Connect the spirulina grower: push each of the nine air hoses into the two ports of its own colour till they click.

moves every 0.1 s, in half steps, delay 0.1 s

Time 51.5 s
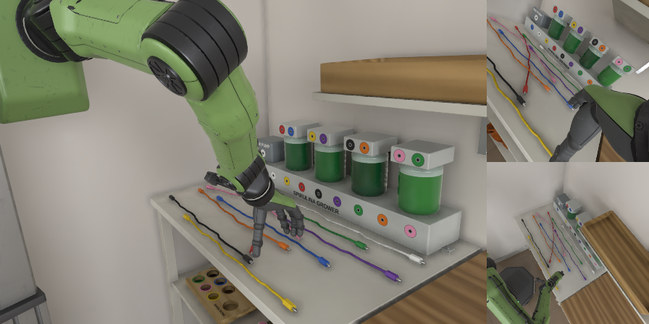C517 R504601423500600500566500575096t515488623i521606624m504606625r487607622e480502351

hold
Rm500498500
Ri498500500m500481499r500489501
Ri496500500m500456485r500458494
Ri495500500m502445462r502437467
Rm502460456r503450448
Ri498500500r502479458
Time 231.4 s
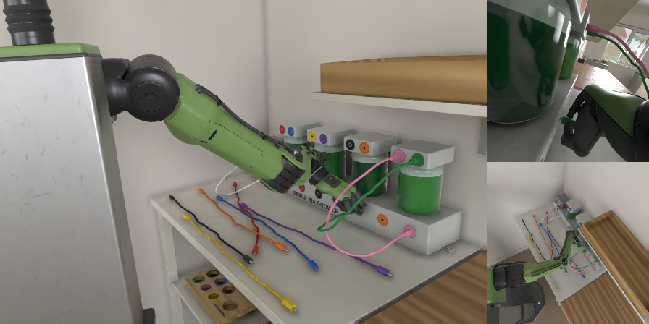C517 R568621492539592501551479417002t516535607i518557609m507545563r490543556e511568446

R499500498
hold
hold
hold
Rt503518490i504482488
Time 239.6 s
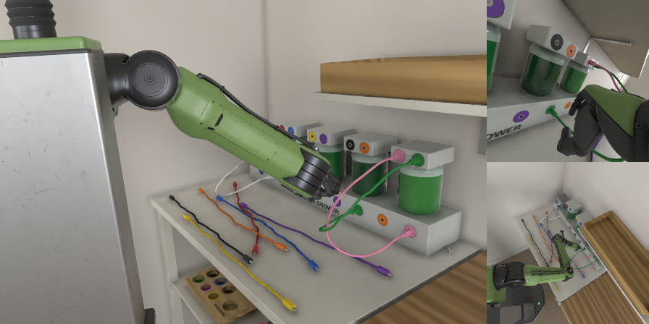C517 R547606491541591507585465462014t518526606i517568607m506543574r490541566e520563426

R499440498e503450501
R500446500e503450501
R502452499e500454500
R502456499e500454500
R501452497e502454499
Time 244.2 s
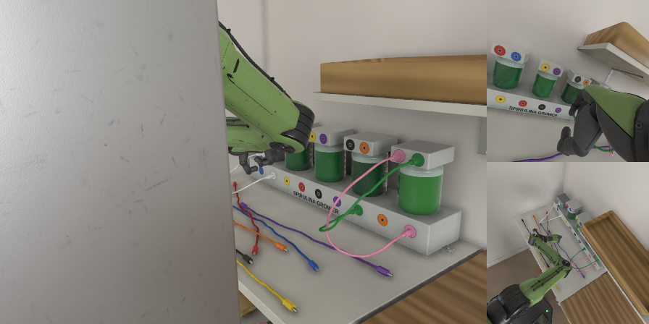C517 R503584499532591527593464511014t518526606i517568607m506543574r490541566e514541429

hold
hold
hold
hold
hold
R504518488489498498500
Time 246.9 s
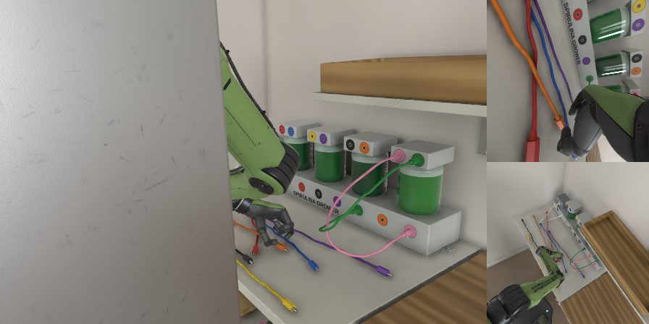C517 R513628466538576448582499558014t518526606i517568607m506543574r490541566e503558416

R500510500501500502500t500505500
Ri500495500
Ri501495500
Rt500502500
R499502498i501495500
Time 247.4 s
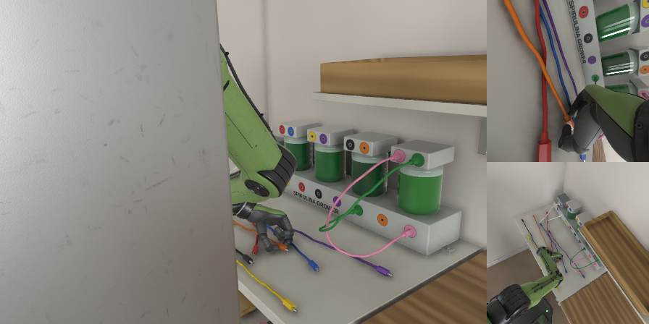C517 R513631466537578449581500558007t518531606i518563608m506543574r490541566e502558416

Rt500503500i501495500
R499502498500500500500t500503500i500495500
Rt500502499i500496498
Rt501509495i502489494m500500498r500500498
Rt502516491i504483490m500500497r500500497
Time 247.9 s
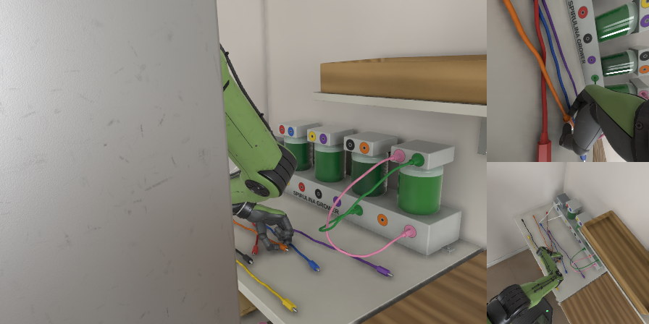C517 R513631466537578449582500558004t517533607i518560609m506543574r490541566e502558416

Rt502517490i504482489m500500497
Rt502517490m500500497r500500497
Rt502517490m500500497r500500497
Rm500500497
Rt502517490m500500497r500500497
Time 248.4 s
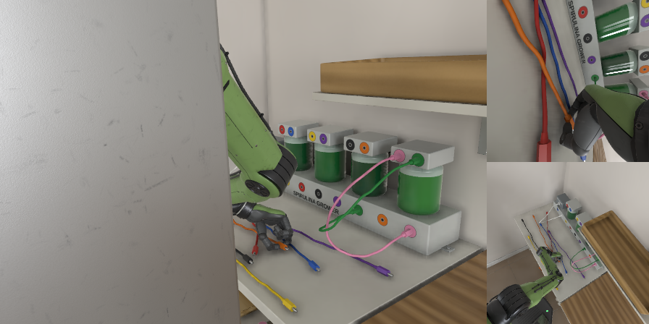C517 R513631466537578449581500558002t518534606i518559608m506543569r490541562e502558416

hold
Ri504482489m500500497r500501497
Rt502520488i504480487
R499490498499500498500t503524483i506476482m500501498r500501498
R499476498500498496500t503525483m500501498r500501498
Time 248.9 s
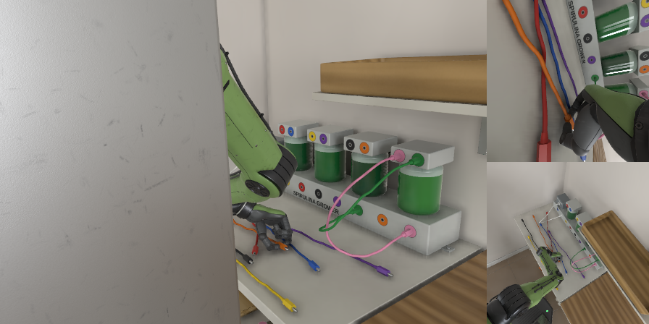C517 R513631466537578449581500558002t518534606i518559608m506543565r490541558e502558416

R498464497498496494500t503524483
R497460492498494494500t502521487i504480486m500501498r500501499
R499470487495488496500t502516490i504483490m500501498r500501498
R503480482492482498500t501512493i503487493
R504474495491472501500r500501500
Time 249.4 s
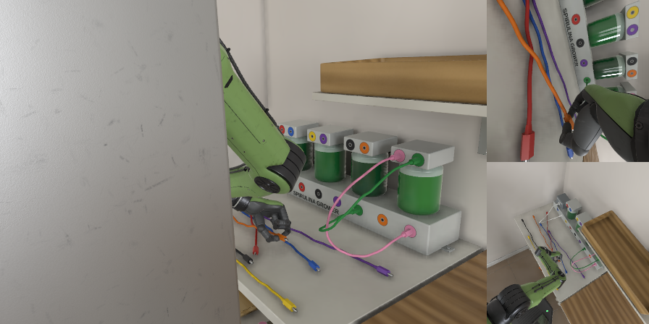C517 R512623465542576450579497561002t518534607i519559608m506545562r490543555e507556414

R501462513494464502500m500500501
R495454522494458502500
R489452524494452502500
R479450523494450502500i493489492
R470450519494452502500
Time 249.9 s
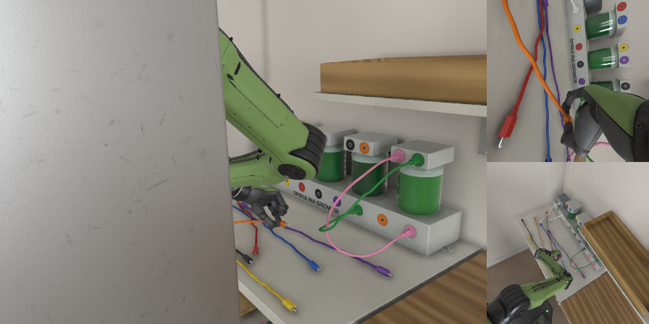C517 R513613467558573463552502585000t517536605i528556608m506545562r490544555e518548413

R464454514494454502500t505511495i494488492
R463458509496456500500
R467466504496464500500
R472476501494474499500i502489493r500499501
R484486501497484499500
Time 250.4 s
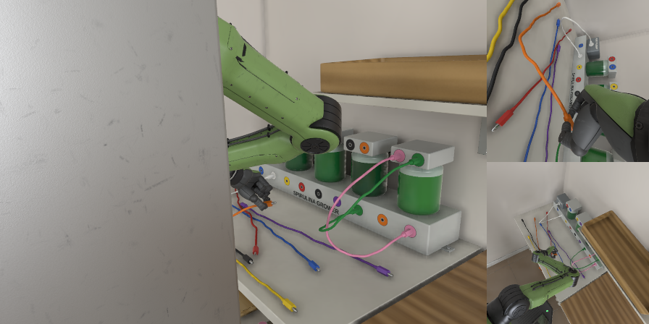C517 R504601472568572485514507599002t521535606i518557608m506545562r490544555e526537415

hold
hold
hold
B500500499
B500500490
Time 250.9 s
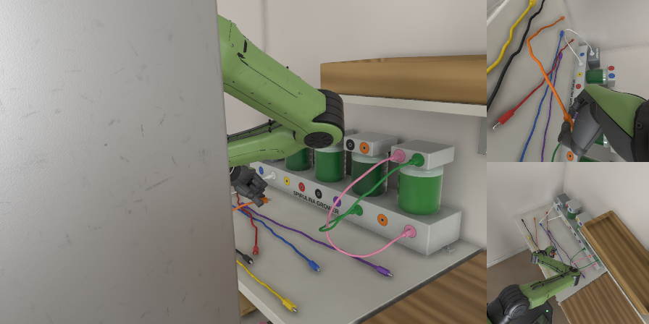C517 R503599472569571489507508599002t521535606i518558608m506545562r490543556e527535416

B500500473
B500500456
R503502498 B500500447
B500500449
R500500497 B500500462
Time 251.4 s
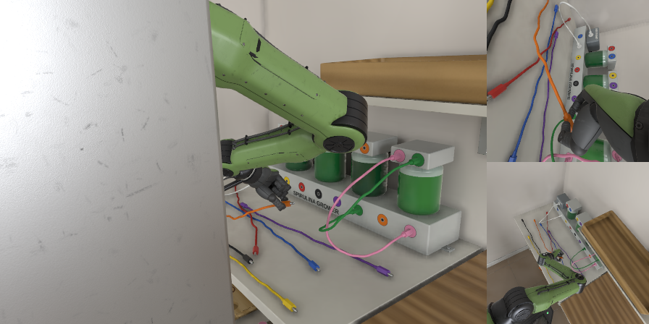C517 R519600463567571480520508598001t521535606i518558608m506545562r490543556e534536406

Rt499512494i502488493 B500500482
R494498503
hold
hold
hold
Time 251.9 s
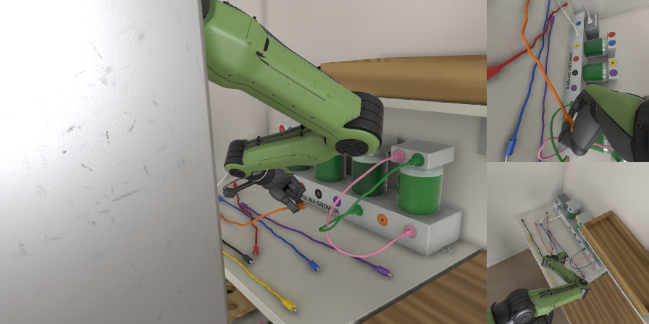C517 R525599459566571477525508597002t520535606i518558608m506545562r490543556e538536399

hold
hold
hold
R487498495500500503500
R472496490500498506500
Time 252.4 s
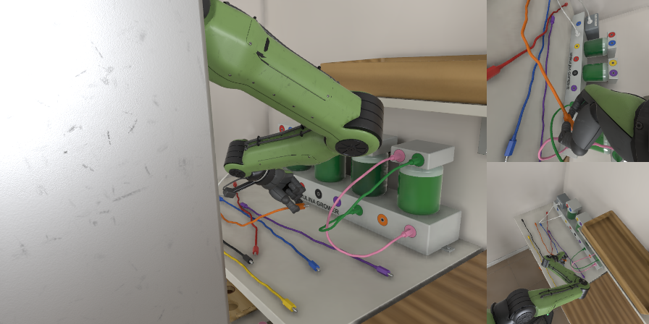C517 R525599459566571477525508597002t520535606i518558608m506545562r490543556e538536399

R452492484498496510500
R437488479499494514500
R426482476499494517500
R422476477501492518500
R424472480502492517500
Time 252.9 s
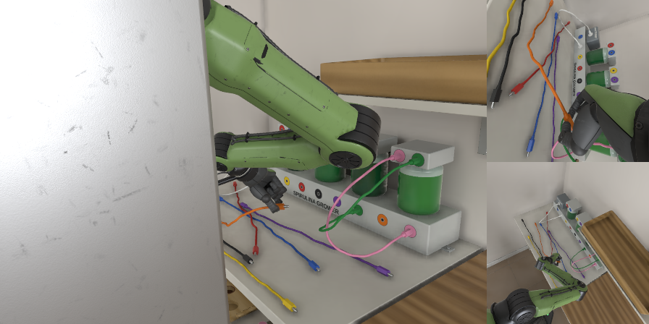C517 R509596454559578480519511597002t520535606i518558608m506545562r490543556e536540397

R431470482502492517500
R444474484502494514500
R458478487502496511500t499511494i503488492
R476488492
hold
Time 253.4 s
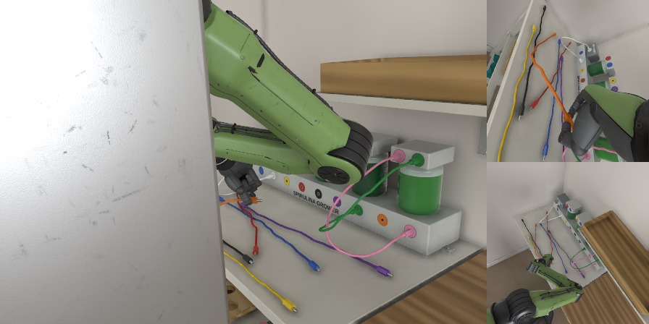C517 R494590450549586485512511599002t520535606i518558608m506545562r490543556e532546395

hold
R500500500500500500500
hold
B502500493
B505500482
B509500467
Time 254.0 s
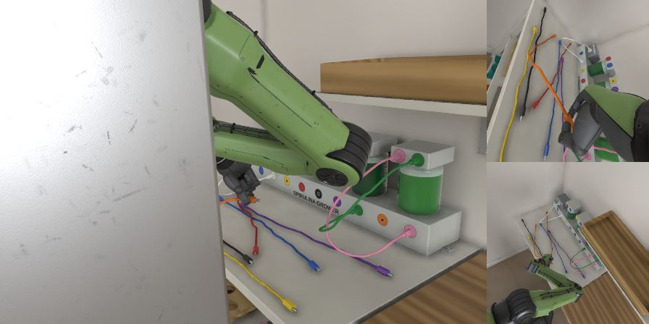C517 R494590450549586484513511599002t520535606i518557608m506545562r490543556e531547394

B512500455
R500502500 B515499444
R501500499 B517499435
R501500498 B519499429
Rt498511495 B520499425
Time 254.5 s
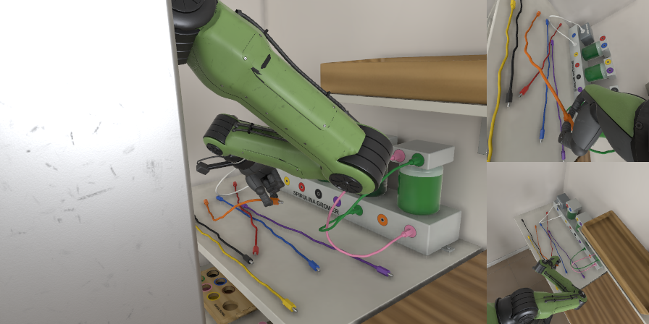C517 R510590445545586476530511595002t520535606i518557608m506545562r490543556e536547384

B521498422
B521498422
B520499426
B519499433
B517499439
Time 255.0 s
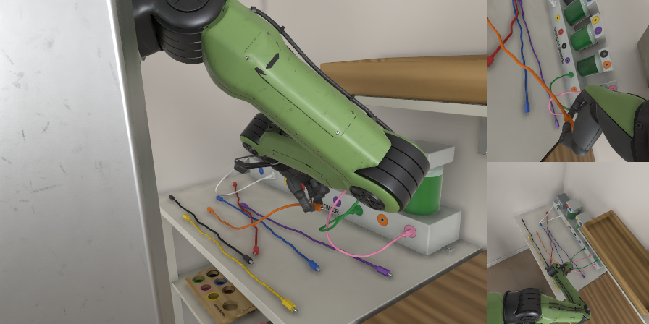C517 R531590432537586464555511583002t519535606i518558608m506545562r490543556e540547366

B514499448
B510499460
B507499473
R498498500 B504500486
R498498502
